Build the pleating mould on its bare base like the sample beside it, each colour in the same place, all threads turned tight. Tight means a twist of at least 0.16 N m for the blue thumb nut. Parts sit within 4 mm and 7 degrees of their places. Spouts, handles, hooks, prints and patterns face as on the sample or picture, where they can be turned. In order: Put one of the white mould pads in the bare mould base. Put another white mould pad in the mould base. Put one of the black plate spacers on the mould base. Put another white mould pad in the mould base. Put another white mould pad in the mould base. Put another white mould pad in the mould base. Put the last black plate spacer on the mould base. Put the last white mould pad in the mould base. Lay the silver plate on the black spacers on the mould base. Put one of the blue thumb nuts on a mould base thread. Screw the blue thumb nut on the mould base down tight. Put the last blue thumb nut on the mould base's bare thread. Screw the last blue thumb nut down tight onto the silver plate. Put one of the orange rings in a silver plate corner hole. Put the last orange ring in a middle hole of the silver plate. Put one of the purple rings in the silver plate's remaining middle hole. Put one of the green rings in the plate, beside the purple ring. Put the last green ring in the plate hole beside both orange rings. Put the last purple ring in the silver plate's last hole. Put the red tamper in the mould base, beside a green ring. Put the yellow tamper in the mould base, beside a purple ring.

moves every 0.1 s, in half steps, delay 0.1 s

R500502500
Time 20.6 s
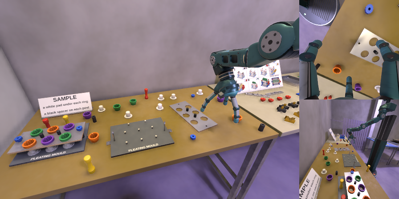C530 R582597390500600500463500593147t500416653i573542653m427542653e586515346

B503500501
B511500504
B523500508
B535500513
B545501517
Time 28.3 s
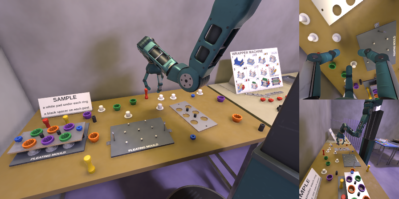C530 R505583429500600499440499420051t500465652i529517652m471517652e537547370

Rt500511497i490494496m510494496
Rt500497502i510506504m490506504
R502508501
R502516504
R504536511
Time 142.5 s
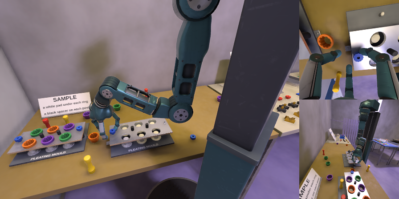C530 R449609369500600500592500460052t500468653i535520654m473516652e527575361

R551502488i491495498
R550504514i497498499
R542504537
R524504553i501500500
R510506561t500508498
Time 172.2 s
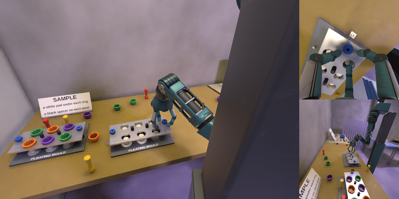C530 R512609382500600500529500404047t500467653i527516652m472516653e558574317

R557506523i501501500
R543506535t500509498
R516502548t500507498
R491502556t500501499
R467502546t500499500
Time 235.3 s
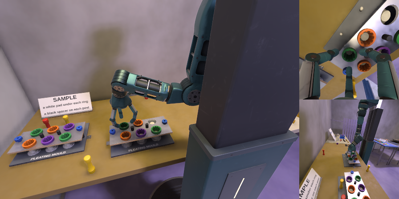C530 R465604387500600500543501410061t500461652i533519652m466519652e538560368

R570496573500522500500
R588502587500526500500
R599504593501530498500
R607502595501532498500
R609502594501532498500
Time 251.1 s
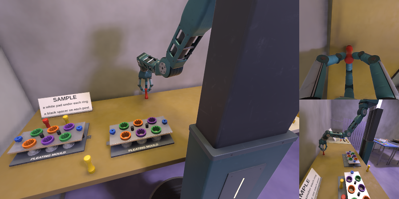C530 R489609481500600500494500400018t500482652i515509652m485509652e522547406

R494474479t500512494
R487466459
R480472429
R473484404t500514493i482489489m517490489
R466496383t500516492i480488488m519489488
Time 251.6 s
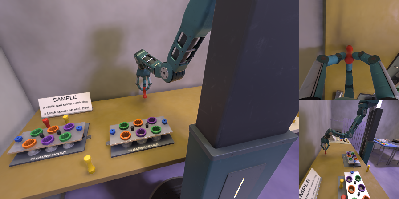C530 R486602470500600500494500400018t500482652i515509652m485509652e523550400

R463500374t500518491i478486486m521487486
R462502369i478486486
R462502371i478486486
R460504369i478486486
R460504369
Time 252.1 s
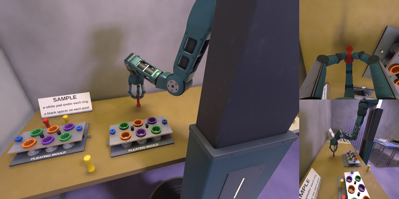C530 R476601434500600501494501400018t500482652i515509652m485508652e528557379

R462504371
R464504378
R468502392
R474502415
R481502444
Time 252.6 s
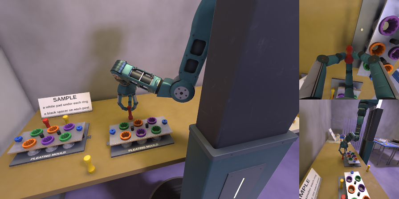C530 R467601405500600501494501400018t500482652i515509652m485508652e529558371

R488504469
R495504488
Ri478486486
Ri478486486
Ri478486486
Ri478486486
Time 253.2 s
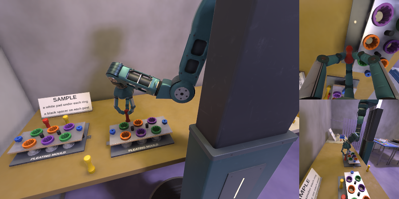C530 R466602401500600500494500400018t500482652i515509652m485508652e528558371

Ri478486486
Ri479486486m521487486
Ri479486486
Ri479486486
R500504500i479486486m521487486
R500506500i479486486m521487486
R502510501i479486486m521487486
R502514501i479485486m521487486
R500516500i479485486m521487486
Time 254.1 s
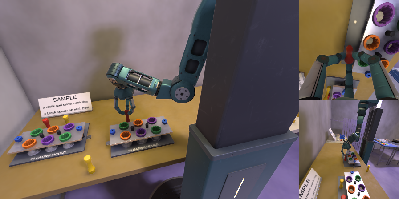C530 R466603401500600500494500400018t500482652i515509652m485508652e528558371

R500514500i479485486m521487486
R501514498t500518490i479485486m521487486
R501514498i479485486m521487486
R500514500i479485486m521487486
R500512500i479485486m521487486
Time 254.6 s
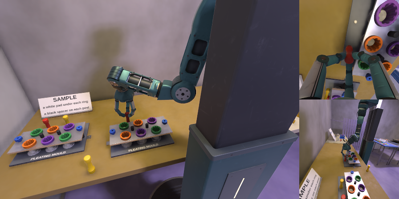C530 R466606401500600500494500400018t500482651i515509652m485508652e529558371

R500508500i479485486m521487486
Ri479485486m521487486
Rt500517491i479485486m521487486
Ri479485486m521487486
Rt500512494i485489491m515491491
R500504500t500504499i495497498m505497498
R500502500t500499500i501500500m499500500
Rt500499500i501501500m499501500
Rt500498500i501501500m499501500
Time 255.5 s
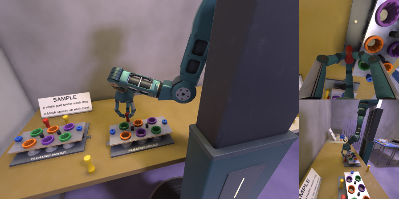C530 R466607401500600500494500400022t500480652i517510652m484510652e529558371

Rt500498500i502501500m498501500
Rt500493500i506503500m494504500
Rt500488500i511506500m489506500
R500500500
R500494500
R500480500
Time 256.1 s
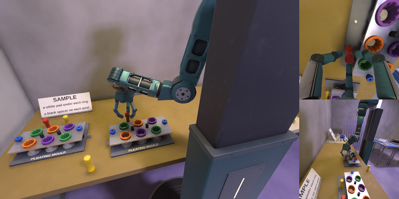C530 R466607401500600500494500400045t500469652i527515652m474515652e529558371

R500460500
R497454491500498500500
R490462476500496500500
R479478452501492498500
R466490425500488500500
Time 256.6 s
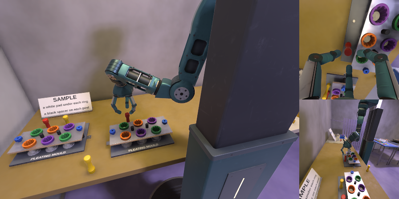C530 R465598399500600500495500400048t500468652i528516652m472516652e527558370

R455500399500484500500
R450502382500482500500
R445504372500482500500
R444506368498480499500
R444512368498480499500
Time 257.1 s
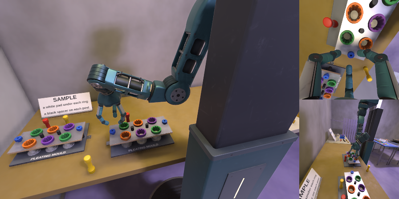C530 R453597370500600501510501401048t500467652i528516652m472516652e516555362

R443516370498480499500
R449520380498482501500
R456520397498484501500
R469516424499488502500
R479512452500492500500
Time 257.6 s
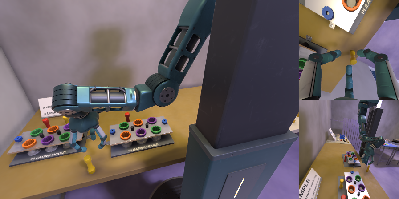C530 R440601340500600501526500403048t500467652i528516652m472516652e504547349

R489508476
hold
R500502500498500501500
R499502502
hold
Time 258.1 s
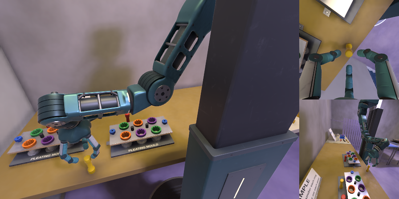C530 R438602335500600500528500404048t500467652i528516652m472516652e502546347

hold
R501516502t500502500i498499500m502499500
R501530502t500504500i496498500m504498500
R501538502
R499534502t500504500i496498500m503498500
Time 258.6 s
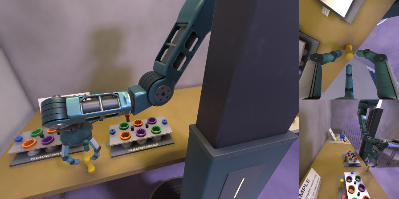C530 R438606336500600500528500404042t500471652i526515652m475514652e502546347

R499522502t500504500i496498500m503498500
R500510500i496498500m503498500
Rt500504500i496498500m503498500
Rt500504500i496498500m504498500
Ri496498500
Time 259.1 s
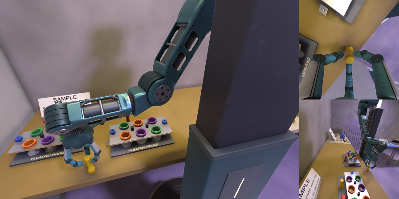C530 R438609336500600500528500404032t500476652i521512652m479512652e502546347

Rt500504500i496498500m504498500
Ri496498500m504498500
Rt500504500i496498500
Rt500504500i496498500m504498500
Rt500499501i499500500m501500500
Rt500506497i491495495m509495495
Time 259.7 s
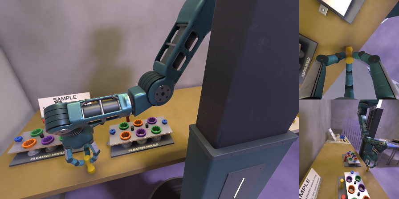C530 R438609336500600500528500404021t500481652i516509653m483510653e502546347

Rt500513493i482490489m518490489
R500502500t500519490i476486484m523486485
R502496501t500517491
R505484506
R513460519
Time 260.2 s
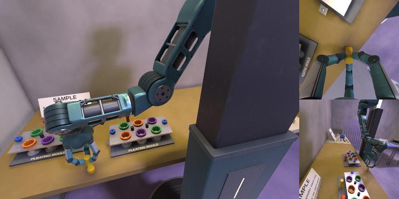C530 R438608336500600500528500404018t500482651i515508652m485509651e502546347

R524436537
R544418561
R562412586
R576428602
R582450615
